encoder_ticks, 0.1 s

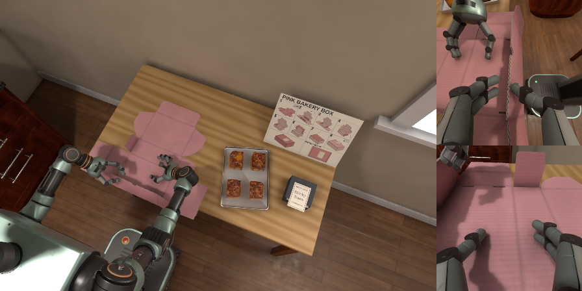R joints 20 -3 54 53 -74 -15, 516 -26 821, 8 79 -60, 100 -3 8, 79, tips 0 -49 145, 12 46 147, -12 50 146. L joints -6 3 101 46 -91 1, 395 94 880, 5 -68 -73, -100 1 -8, 18, tips 0 11 142, 12 -24 147, -12 -24 146. Torso joints 823. Base. Camera 213 -458 2208, 35 14 -93, 38 -93 1
2272,2017,2658,2646,1200,1872,79,0,-49,145,12,46,147,-12,50,146,1983,2083,3199,2571,1014,2055,18,0,11,142,12,-24,147,-12,-24,146,823,0,0,2048

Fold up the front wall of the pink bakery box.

2280,2017,2624,2641,1211,1857,77,0,-47,145,12,46,147,-12,46,147,1913,2120,3287,2627,1053,2037,23,0,17,144,12,-24,147,-12,-25,146,822,0,0,2048
